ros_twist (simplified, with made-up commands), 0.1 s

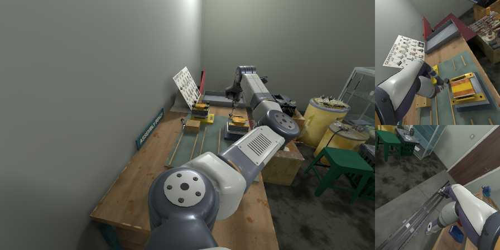R 625 1 272, 0 0 -100, 100 0 0, 96, tips 15 -12 123, 21 106 124, 4 106 125, -13 107 122, -28 104 102. L 412 840 199, -1 4 -100, -11 -99 -4, 6, tips 15 -33 124, 15 -62 125, 6 -45 63, -10 -43 57, -22 -42 51. Base. Head 83 31. Camera 61 89 552, 10 85 -52, 99 -12 0

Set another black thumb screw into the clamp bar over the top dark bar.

right_twist: {linear: {x: 0.000, y: 0.000, z: 0.000}, angular: {x: 0.00, y: 0.00, z: 0.00}}
right_gripper: {position: 0.096}
right_thumb: {thumb_x: 0.000, thumb_y: 0.000, thumb_z: 0.000}
right_index: {index_x: 0.000, index_y: 0.000, index_z: 0.000}
right_middle: {middle_x: 0.000, middle_y: 0.000, middle_z: 0.000}
right_ring: {ring_x: 0.000, ring_y: 0.000, ring_z: 0.000}
right_little: {little_x: 0.000, little_y: 0.000, little_z: 0.000}
left_twist: {linear: {x: 0.175, y: -0.018, z: 0.003}, angular: {x: 0.00, y: -0.02, z: 0.18}}
left_gripper: {position: 0.000}
left_thumb: {thumb_x: 0.000, thumb_y: 0.000, thumb_z: 0.000}
left_index: {index_x: 0.000, index_y: 0.000, index_z: 0.000}
left_middle: {middle_x: 0.000, middle_y: 0.000, middle_z: 0.000}
left_ring: {ring_x: 0.000, ring_y: 0.000, ring_z: 0.000}
left_little: {little_x: 0.000, little_y: 0.000, little_z: 0.000}
cmd_vel: {linear: {x: 0.000, y: 0.000}, angular: {z: 0.00}}
head: {pan: 0.00, tilt: 0.00}
